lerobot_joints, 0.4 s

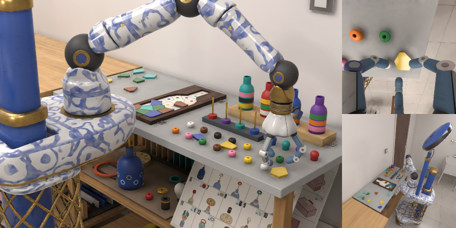R joints 45 57 -26 77 28 53 40, 336 -489 35, 0 1 -100, -47 -88 -1, 47, tips 0 -32 132, 27 16 133, -27 15 133. Torso joints 518. Base. Camera -812 -1275 708, 64 67 -36, 72 -69 0
{"j1.pos": 45.1, "j2.pos": 56.7, "j3.pos": -26.0, "j4.pos": 76.6, "j5.pos": 27.6, "j6.pos": 53.4, "j7.pos": 40.3, "grip.pos": 33, "thumb_x.pos": 0.0, "thumb_y.pos": -31.6, "thumb_z.pos": 132.3, "index_x.pos": 27.3, "index_y.pos": 15.8, "index_z.pos": 132.6, "middle_x.pos": -27.1, "middle_y.pos": 15.4, "middle_z.pos": 132.6, "t1.pos": 518.1, "forward.pos": 0.0, "left.pos": 0.0, "turn_left.pos": 0.0}

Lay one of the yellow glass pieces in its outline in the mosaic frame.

{"j1.pos": 46.3, "j2.pos": 58.2, "j3.pos": -26.0, "j4.pos": 74.3, "j5.pos": 27.8, "j6.pos": 53.6, "j7.pos": 40.5, "grip.pos": 33, "thumb_x.pos": 0.0, "thumb_y.pos": -31.8, "thumb_z.pos": 132.3, "index_x.pos": 26.7, "index_y.pos": 15.6, "index_z.pos": 132.6, "middle_x.pos": -26.9, "middle_y.pos": 15.4, "middle_z.pos": 132.6, "t1.pos": 518.2, "forward.pos": 0.0, "left.pos": 0.2, "turn_left.pos": 0.0}
